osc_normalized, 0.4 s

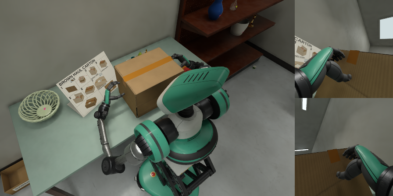R 501 -338 209, 3 100 0, 70 -2 71, 62, tips 15 9 124, 21 85 125, 4 85 125, -13 86 121, -27 88 109. L 513 123 209, -2 -100 0, -70 2 -71, 65, tips 15 -7 125, 21 -86 125, 4 -87 125, -12 -87 121, -28 -89 109. Base. Camera -201 407 1104, 49 -35 -80, -57 -82 1

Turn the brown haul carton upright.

[0.007, 0.137, -0.038, 0.000, 0.000, 0.000, -0.29, 0.000, 0.000, 0.000, 0.000, 0.000, 0.000, 0.000, 0.000, 0.000, 0.000, 0.000, 0.000, 0.000, 0.000, 0.000, -0.023, -0.180, -0.017, 0.000, 0.001, 0.007, -0.34, 0.000, 0.000, 0.000, 0.000, 0.000, 0.000, 0.000, 0.000, 0.000, 0.000, 0.000, 0.000, 0.000, 0.000, 0.000, 0.000, 0.000, 0.000]
